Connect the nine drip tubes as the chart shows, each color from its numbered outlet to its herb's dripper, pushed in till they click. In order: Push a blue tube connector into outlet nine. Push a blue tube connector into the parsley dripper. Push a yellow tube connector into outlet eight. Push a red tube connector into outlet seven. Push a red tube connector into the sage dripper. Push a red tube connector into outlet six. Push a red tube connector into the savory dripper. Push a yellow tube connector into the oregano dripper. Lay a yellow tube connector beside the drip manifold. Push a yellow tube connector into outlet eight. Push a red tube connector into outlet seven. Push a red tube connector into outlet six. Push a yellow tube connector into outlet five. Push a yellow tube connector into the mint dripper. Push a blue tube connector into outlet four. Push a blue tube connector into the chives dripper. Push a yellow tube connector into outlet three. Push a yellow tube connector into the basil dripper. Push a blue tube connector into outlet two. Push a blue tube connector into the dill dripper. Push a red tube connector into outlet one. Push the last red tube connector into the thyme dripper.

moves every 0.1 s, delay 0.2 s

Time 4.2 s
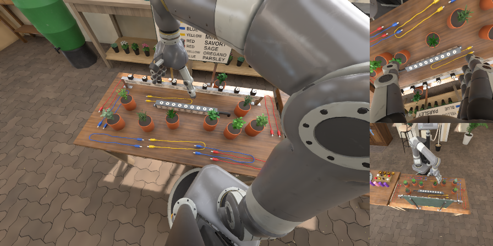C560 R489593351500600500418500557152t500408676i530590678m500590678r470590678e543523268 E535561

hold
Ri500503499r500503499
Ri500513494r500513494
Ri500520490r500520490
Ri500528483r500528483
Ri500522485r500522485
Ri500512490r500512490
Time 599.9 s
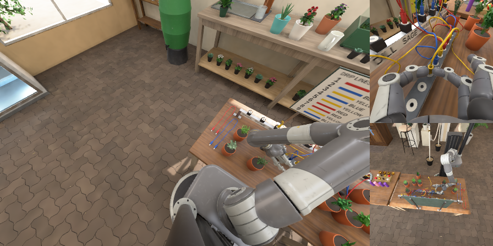C560 R661696304586546477477496403006t500482658i530594676m500512661r470593677e626576282 E535561

Rt500514491m500478485
Rt500516490m500475483
R500502500
R500504500
R500507500
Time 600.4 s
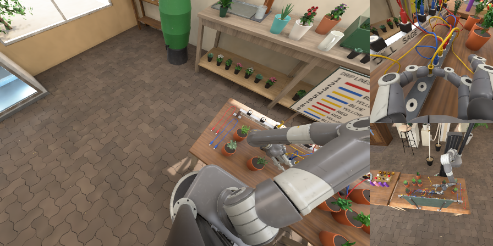C560 R662696304586546477477495403006t500483658i530595676m500512661r470595676e626576282 E535561

R500509500e504509501
R500510500e505510500
R501510500
R500508499
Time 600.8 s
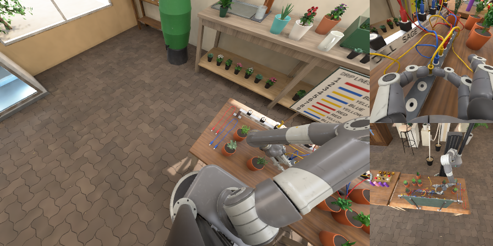C560 R662698304586546478477496403006t500483658i530595676m500512661r470595676e627578283 E535561

R500504499
R500500499
R500497500
hold
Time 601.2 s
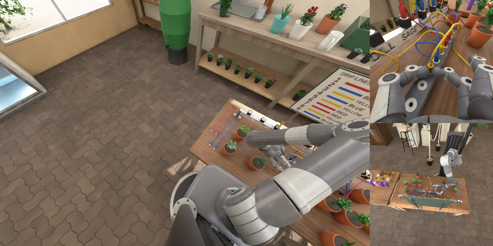C560 R662700304586546478477496403006t500483658i530595676m500512661r470595676e627579283 E535561

R500497500499500500500
hold
hold
Rt500513492m500480487
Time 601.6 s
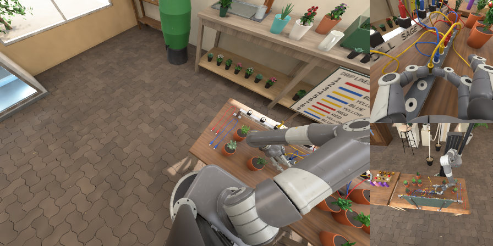C561 R661699304585547477477495403006t500483659i530595676m500511662r470595676e627579283 E535561

Rt500504497m500493496
Rt500499500m500501500
Rt500498500m500502500
Rt500496500m500504500
Rt500495500m500505500
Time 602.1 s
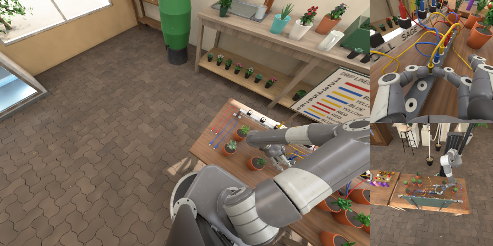C560 R662699304586546477477495403006t500482658i530595676m500512662r470595676e627578283 E535561

Rt500492500i500514492m500511499r500515492
Rt500495500i500517491m500509499r500517491
Ri500517490m500506499r500517490
Ri500515490r500515489
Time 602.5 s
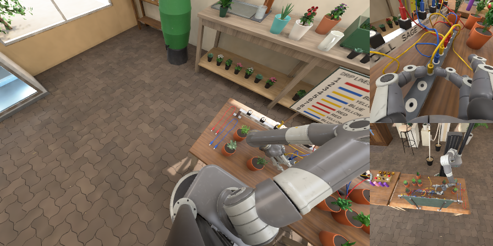C560 R662699304586546477477495403020t500476658i530601673m500519661r470602673e627578283 E535561

Ri500513490r500513490
Ri500510492r500510492
Rt500501500i500506495r500506495
R497498501
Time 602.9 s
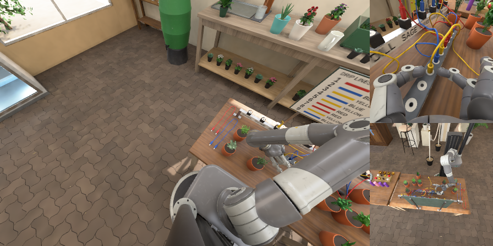C560 R661699304586546477477495403025t500474658i530620661m500523661r470620661e627578283 E535561

R493494502
R488486503501500501500
R486477503501500502500e492477493
R487466502501500504500e491466482
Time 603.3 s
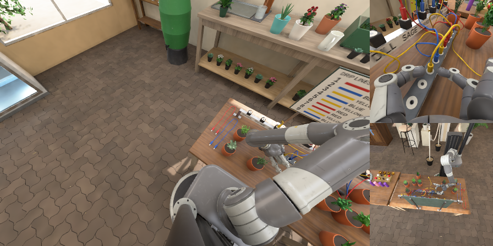C561 R659697304585547477477495403024t500475658i530624657m500523661r470624657e625575284 E535561

R490459500501500506500e488457471
R493460496501498509500e488455459
R494466491501495511500e488457450
R496473485501492512500
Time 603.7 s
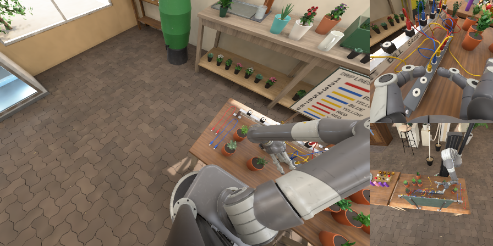C561 R654682305582553479478495403024t500475658i530624657m500523661r470624657e620558271 E535561

R497479482501491513500e479461445
R497482481500490514500e468459451
R496482481500490515500e456458456
R496482481499490515500e448461464
